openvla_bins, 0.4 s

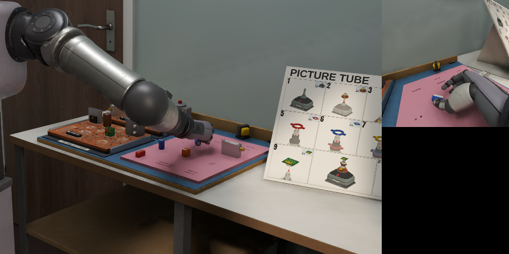R 23 24 1675, -8 32 94, 100 1 8, 14, tips 13 20 104, 13 58 106, 6 36 62, -8 34 56. Base. Camera 550, 3 -96 -28

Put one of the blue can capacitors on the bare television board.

127 139 134 128 122 126 46 128 128 128 128 128 128 128 128 128 128 128 128 128 128 128
